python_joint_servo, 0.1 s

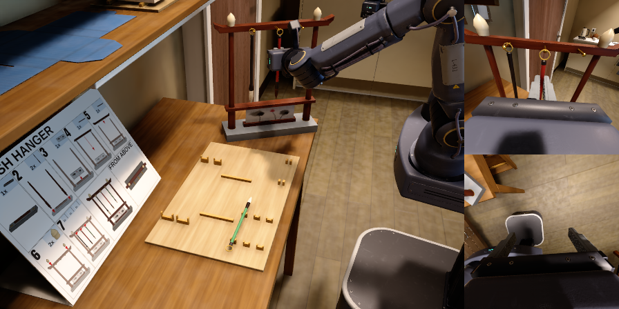R joints -1 2 7 106 -21 76 13, 369 -249 1039, 0 0 -100, 0 -100 0, 110. L joints 15 16 2 111 84 52 49, 532 151 1088, 61 -77 -17, -78 -62 0, 6. Torso joints 471. Base. Camera 142 1186 1498, 38 -73 -57, -89 -46 -1
right.servo_j([-0.009, 0.039, 0.116, 1.843, -0.362, 1.323, 0.227])
right.gripper.move(0.110)
left.servo_j([0.256, 0.274, 0.030, 1.930, 1.465, 0.906, 0.854])
left.gripper.move(0.006)
torso.move(0.471)
base.move(0.000, 0.000, 0.000)

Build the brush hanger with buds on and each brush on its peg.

left.servo_j([0.249, 0.279, 0.035, 1.926, 1.471, 0.896, 0.854])
left.gripper.move(0.000)
